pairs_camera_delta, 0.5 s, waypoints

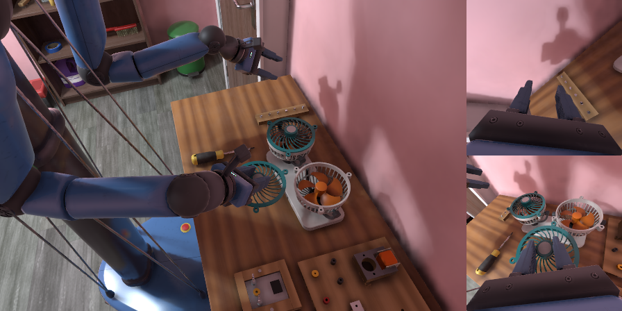R 56 50 729, 60 -9 79, 72 49 -49, 35. L 128 -272 976, 83 20 52, -26 96 6, 47. Base. Camera 768, -8 -64 -76

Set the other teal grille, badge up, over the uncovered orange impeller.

R: position x=+104 y=+15 z=-42 rotation rx=+0.3 ry=+3.2 rz=+3.5 grip=-3 | L: position x=+1 y=+0 z=+0 | base forward=+0 left=+0 turn_left=+0.0
